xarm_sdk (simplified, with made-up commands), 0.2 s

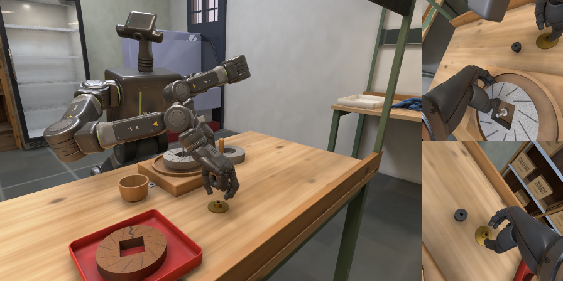R 634 -141 47, 0 0 -100, 91 42 0, 33, tips 15 22 124, 23 71 125, 6 71 125, -10 40 66, -22 39 60. L 441 -45 71, -12 -12 -99, -70 -69 17, 30, tips 15 -24 124, 24 -69 125, 7 -69 125, -10 -43 55, -22 -42 51. Base. Camera 1059 -586 394, -68 66 -31, 70 72 1
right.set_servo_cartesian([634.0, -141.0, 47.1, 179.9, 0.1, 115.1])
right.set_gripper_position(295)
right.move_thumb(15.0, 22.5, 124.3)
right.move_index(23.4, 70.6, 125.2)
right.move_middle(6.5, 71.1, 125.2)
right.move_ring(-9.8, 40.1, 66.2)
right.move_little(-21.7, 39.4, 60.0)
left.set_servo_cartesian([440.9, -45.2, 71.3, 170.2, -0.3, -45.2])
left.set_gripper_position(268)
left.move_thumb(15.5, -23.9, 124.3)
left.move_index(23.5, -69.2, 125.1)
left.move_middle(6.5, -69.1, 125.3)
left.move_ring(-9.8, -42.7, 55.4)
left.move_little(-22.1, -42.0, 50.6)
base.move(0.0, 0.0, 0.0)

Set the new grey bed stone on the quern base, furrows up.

right.set_servo_cartesian([633.8, -141.0, 47.3, 179.9, 0.1, 115.1])
right.set_gripper_position(297)
right.move_thumb(15.1, 22.3, 124.3)
right.move_index(23.4, 70.6, 125.1)
right.move_middle(6.4, 70.5, 125.2)
right.move_ring(-9.8, 40.0, 66.2)
right.move_little(-21.5, 39.4, 60.0)
left.set_servo_cartesian([440.7, -45.2, 68.8, 169.5, -0.3, -45.2])
left.set_gripper_position(137)
left.move_thumb(18.3, -61.2, 108.3)
left.move_index(21.8, -50.7, 119.5)
left.move_middle(5.3, -49.3, 117.3)
left.move_ring(-10.0, -42.0, 55.7)
left.move_little(-21.7, -42.0, 50.6)
base.move(-0.1, 0.2, 0.0)
